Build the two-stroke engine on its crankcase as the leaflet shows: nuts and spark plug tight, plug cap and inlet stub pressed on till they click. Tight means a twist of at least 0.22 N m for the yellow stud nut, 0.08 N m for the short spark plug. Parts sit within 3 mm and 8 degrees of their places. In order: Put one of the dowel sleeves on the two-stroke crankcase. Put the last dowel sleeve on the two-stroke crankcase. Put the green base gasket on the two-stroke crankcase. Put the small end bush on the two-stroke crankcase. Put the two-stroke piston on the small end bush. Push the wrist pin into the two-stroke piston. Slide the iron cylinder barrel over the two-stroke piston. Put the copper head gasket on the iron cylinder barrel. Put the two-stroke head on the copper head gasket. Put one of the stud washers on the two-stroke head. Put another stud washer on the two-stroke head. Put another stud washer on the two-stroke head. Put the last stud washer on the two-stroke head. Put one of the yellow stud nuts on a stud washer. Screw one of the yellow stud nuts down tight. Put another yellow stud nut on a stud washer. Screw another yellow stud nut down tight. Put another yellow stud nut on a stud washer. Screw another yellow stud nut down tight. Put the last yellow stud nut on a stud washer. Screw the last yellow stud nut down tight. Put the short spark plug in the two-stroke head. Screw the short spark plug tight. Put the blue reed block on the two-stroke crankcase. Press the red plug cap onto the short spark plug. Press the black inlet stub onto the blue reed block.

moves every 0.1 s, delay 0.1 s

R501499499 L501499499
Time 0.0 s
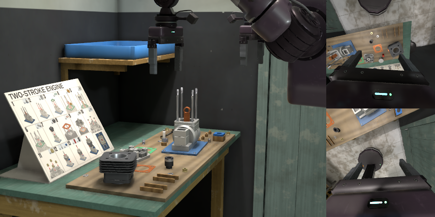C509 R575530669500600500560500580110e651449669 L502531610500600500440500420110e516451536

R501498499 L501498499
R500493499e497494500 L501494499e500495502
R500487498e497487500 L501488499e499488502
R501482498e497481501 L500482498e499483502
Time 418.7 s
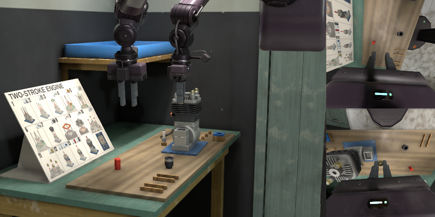C509 R514560666499600500477500403012e553451711 L473558622503599511596500471026e496457552

R499474547501475499500e529493523
R499480544501479500500e525503521
R499486536500484500500e519509517
R499492526500488500500e512509511
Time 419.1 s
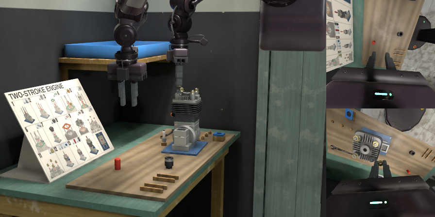C509 R513550687499600500512500401012e568446722 L473558623503599510596500471026e496457552

R500501515501492500500e503507504
R500508507501496500500
R501509502
R501507499
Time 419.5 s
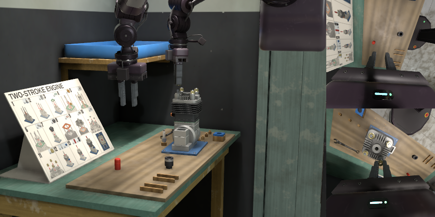C509 R513551693500600500522500402012e571449726 L473558623503599510596500471026e496457552

R501505499
R501503499
hold
hold
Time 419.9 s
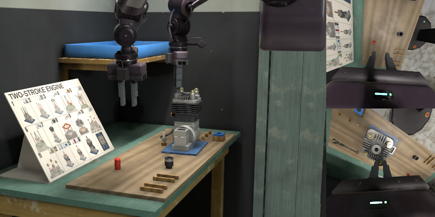C509 R513553693500600500522500402012e571450726 L473558623503599510596500471026e496457552

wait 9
R501499499
hold
hold
hold
hold
hold
hold
hold
R500501498
R499503498
R499504499
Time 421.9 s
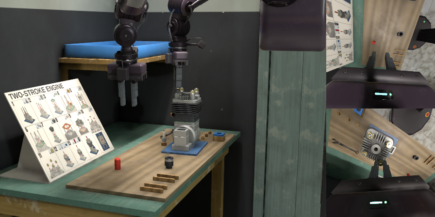C509 R512554692500600500522500402012e570450726 L473558623503599510596500471026e496457552

R501505499
R502506499
R501507499
R500504500
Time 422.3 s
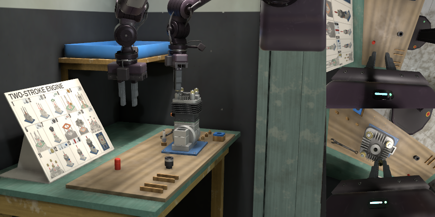C509 R512556692500600500522500402012e569451725 L473558622503599510596500471026e496457552

R500500499500500500500
hold
hold
hold
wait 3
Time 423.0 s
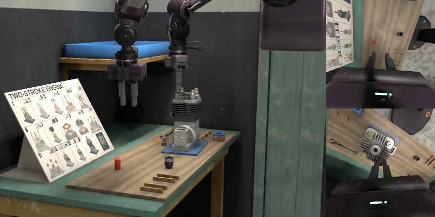C509 R512556692500600500522500402012e569452725 L473558623503599510596500471026e496457552

R501500499500521500500
R501500499500543500500
R501500499500550500500
R501500499500550500500e499508501
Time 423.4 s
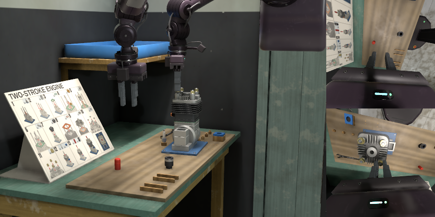C509 R512556692500600500480500402012e570454726 L473558623503599510596500471026e496457552

R501500499500551500500
R501500499500551500500
R501500499500550500500
R501500499500550500500e499508501
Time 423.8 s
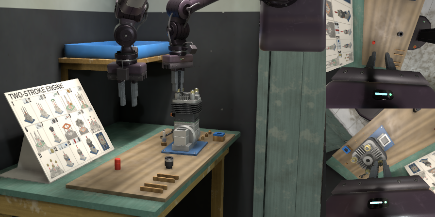C509 R513556693500600500417500444012e571458728 L473558623503599510596500471026e496457552

R501500499500550500500
R501500499500550500500
R501500499500551500500e498502499
R501500499500550500500e496497497
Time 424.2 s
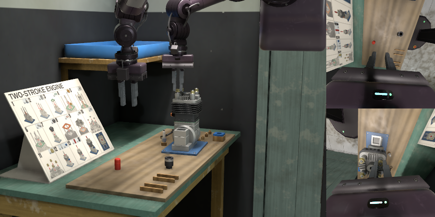C509 R513557693500600500402500518012e572461729 L473558623503599510596500471026e496457552

R501500499500550500500
R501500499500550500500e498502499
R501500499500550500500e497497498
R501500499500550500500
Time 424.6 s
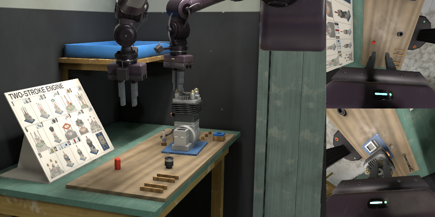C509 R513557693500600500435500576012e572461729 L473558623503599510596500471026e496457552

R501500499500550500500e499504500
R501500499500547500510e496497497
R501500499500529500509
hold
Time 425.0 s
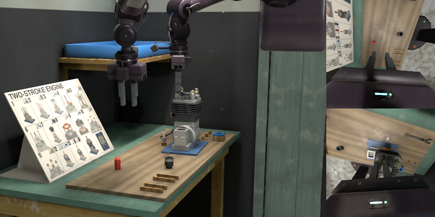C509 R513557692500600500509500600012e572461729 L473558623503599510596500471026e496457552

R501500499500501500500
hold
hold
R501499499500499500500
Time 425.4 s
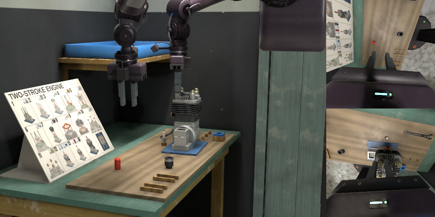C509 R513557692500600500513500599021e572461729 L473558623503599510596500471026e496457552

R501499499500496500500
R500499500500493500500
R500499500500491500500
R501499499500488500500
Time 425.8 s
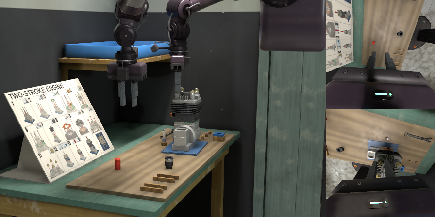C509 R513557692500600500507500600021e572460729 L473558622503599510596500471026e496457552

R501499499500473500500
R501499499500457501500e496490496
R501499499501451501500
R501499499501450500500
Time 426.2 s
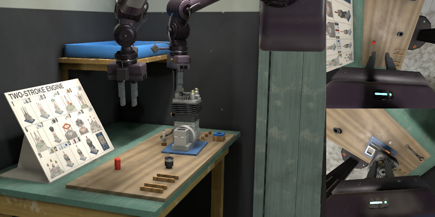C509 R513557693500600500457500590021e571458728 L473558623503599510596500471026e496457552

R501499499500449500500
R501499499500449500500e495491495
R501499500500450500500
R501499499500450500500
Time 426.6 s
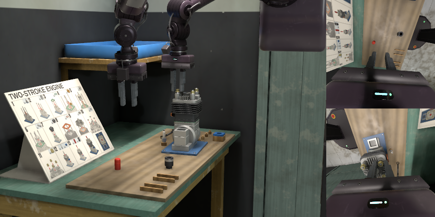C509 R513557692500600500406500534021e570454727 L473558623503599510596500471026e496457552

R501499499500449500500
R501500499500449500500e497498498
R501499500500450500500
R501499500500450500500e498500499
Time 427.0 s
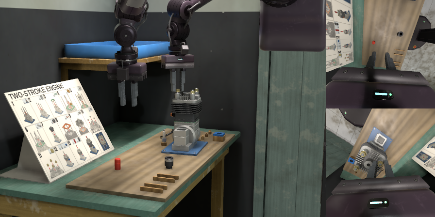C509 R513557692500600500409500457021e569452725 L473558622503599510596500471026e496457552

R501499499500449501500
R502500499500449500500e498500499
R501499499500449500500e498503500
R501499499500450500500
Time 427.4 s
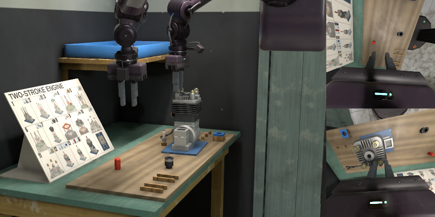C509 R513557692500600500466500406021e569451725 L473558623503599510596500471026e496457552

R501499500500450500500e498502499
R501499499500449500500
R501500499500449500500
R501499499500450500500e498502500
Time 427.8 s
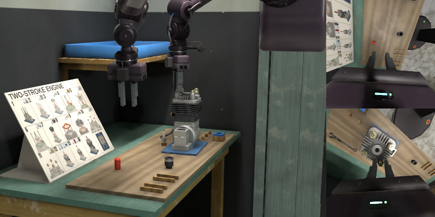C509 R513557692500600500543500410021e569451725 L473558623503599510596500471026e496457552

R501499500500450500500
R501500500500449500500e498505500
R501499499500449500500
R501499499500450500500
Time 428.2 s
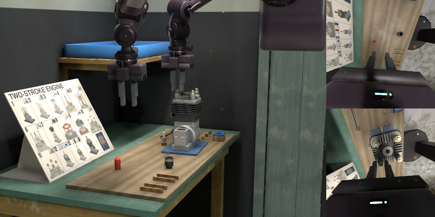C509 R513557692500600500594500466021e569452725 L473558622503599510596500471026e496457552

R501499499500450500500
R502500499500453500479
R501499499500471500500
R501499500500490500500
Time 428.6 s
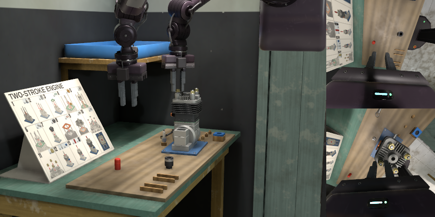C509 R513557692500600500594500535021e569449724 L473558622503599510596500471026e496457552

hold
hold
hold
R500499500500504500500
R500499500500523500500
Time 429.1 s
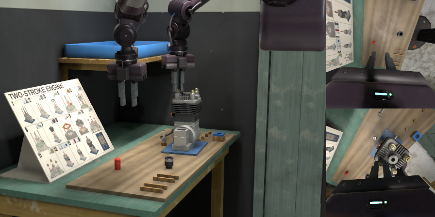C509 R513557692500600500592500539012e568448724 L473558622503599510596500471026e496457552

R501499500500543500500
R501499500500551500500e500510503
R501499500500552500500
R501499500500552500500
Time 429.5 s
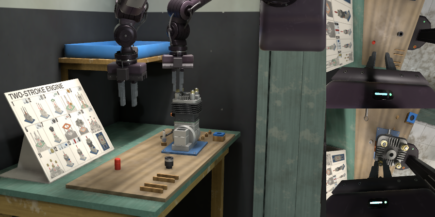C509 R513557692500600500599500486012e569451725 L473558622503599510596500471026e496457552

R501499500500552500500
R501499500500552500500e499508501
R501499500500552500500
R501499500501552500500
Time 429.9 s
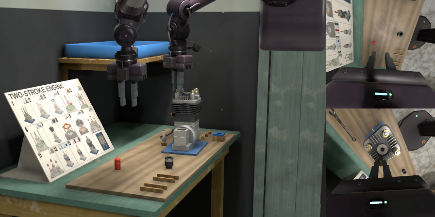C509 R513557692500600500566500425012e570456727 L473558622503599510596500471026e496457552

R502499499501552500500
R502499499500552500500
R502499499500552500500e500506501
R502499499500552500500
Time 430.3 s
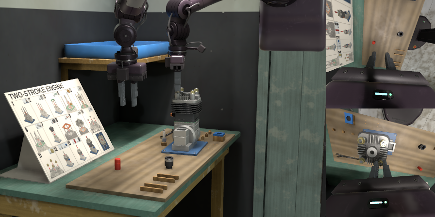C509 R512557692500600500482500402012e571460728 L473558623503599510596500471026e496457552

R502499499500552500500e497498498
R501499499500552500500
R501499499500552500500
R501499499500552500500e497500498
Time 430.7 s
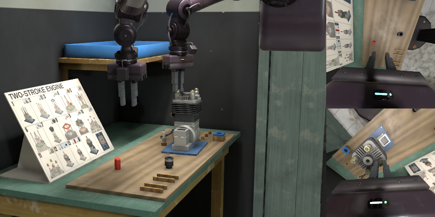C509 R513557693500600500417500445012e572461729 L473558623503599510596500471026e496457552

R501499498500552500500e496494497
R501498498500552500500
R501498498500552500500e497499498
R501498498500552500500
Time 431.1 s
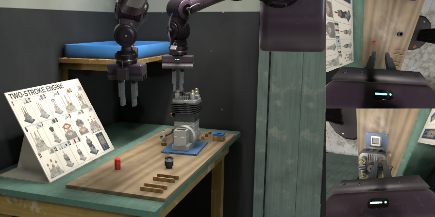C509 R513557693500600500402500522012e572461729 L473558623503599510596500471026e496457552

R501498498500552500500e496504498
R500498499500552500500e495498497
R500498499500552500500
R500498499500552500500e498504499
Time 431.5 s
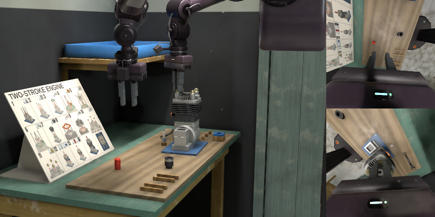C509 R513557693500600500448500586012e571461729 L473558623503599510596500471026e496456552

R500498499500549500500e497497498
R500498499500530500500
R500498499500510500500
hold
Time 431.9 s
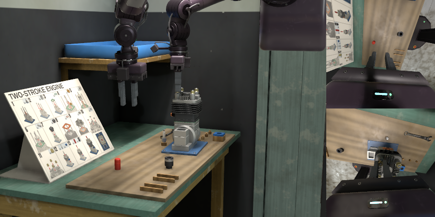C509 R513557692500600500512500599012e571461728 L473558623503599510596500471026e496457552

hold
hold
hold
hold
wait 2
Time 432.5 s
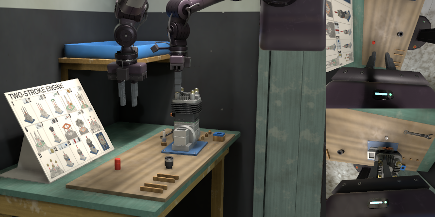C509 R513557692500600500513500599012e571461728 L473558623503599510596500471026e496457552

R500498499500519501500e499499499
R500498499500535501510
R500498499500525500509
hold
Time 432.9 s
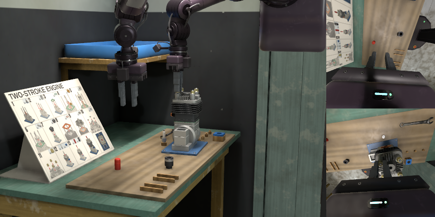C509 R513557692500600500543500590012e571461729 L473558623503599510596500471026e496457552

hold
hold
hold
hold
R502500500500496500500
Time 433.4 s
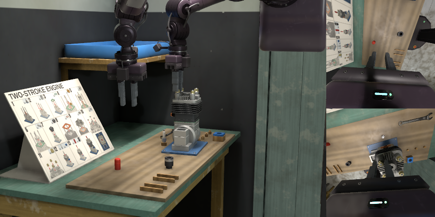C509 R512557692500600500546500589021e571461729 L473558622503599510596500471026e496457552

R502500500500492500500
R501500499500491500500
R501500499500488500500
R501499499500473501500
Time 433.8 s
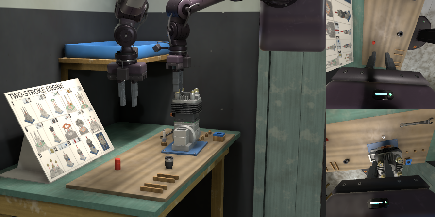C509 R513557692500600500537500593021e571461729 L473558623503599510596500471026e496457552

R501499499500458501500e497491497
R501499499500451500500
R501499499500449500500
R501500500500449500500
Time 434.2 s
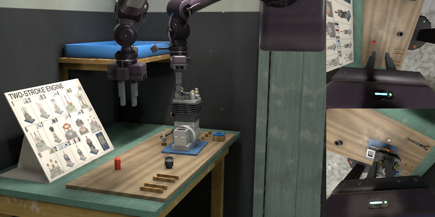C509 R513557692500600500481500598021e571458728 L473558623503599510596500471026e496457552

R501499500500450500500e494492495
R501499499501450500500
R501499499501449501500e494491494
R501499499500449501500
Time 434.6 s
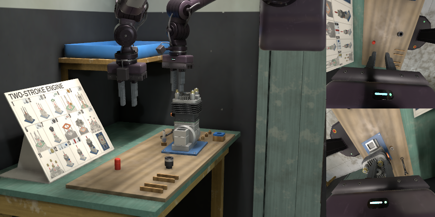C509 R513557692501600500417500556021e570455727 L473558623503599510596500471026e496457552

R501499499500450500500
R501499499500450500500
R501499500500449500500e496499497
R501499500500449500500e497504499
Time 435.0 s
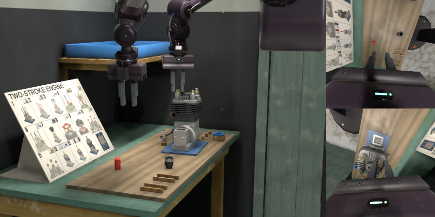C509 R513557692500600500402500482021e569451725 L473558622503599510596500471026e496457552

R501500499500450500500
R502500499500450500500
R501499499500449500500e498502499
R501498499500449500500
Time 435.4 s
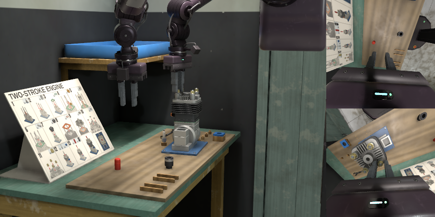C509 R513557692500600500443500418021e569451725 L473558623503599510596500471026e496457552

R502499500500453500500e498501499
R501499499500471501500
hold
R501499500500499500500
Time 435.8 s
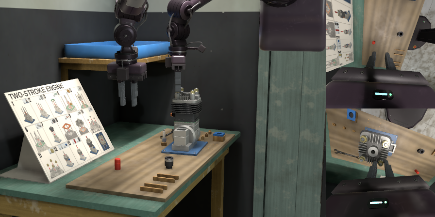C509 R513557692500600500504500400021e569451725 L473558623503599510596500471026e496457552

R501499500500500500479
hold
hold
hold
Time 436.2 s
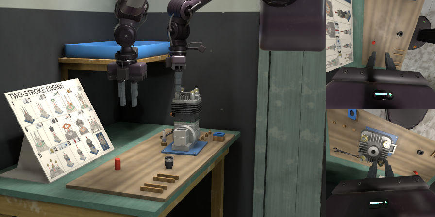C509 R513557692500600500505500400021e569451725 L473558623503599510596500471026e496457552

hold
hold
R501499499500504500500
R501499499500523500500
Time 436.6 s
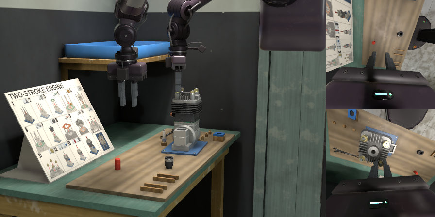C509 R513557692500600500505500400014e569451725 L473558623503599510596500471026e496457552

R501499499500543500500
R501499499500551500500
R501499499500552500500
R501499499500552500500e499508501
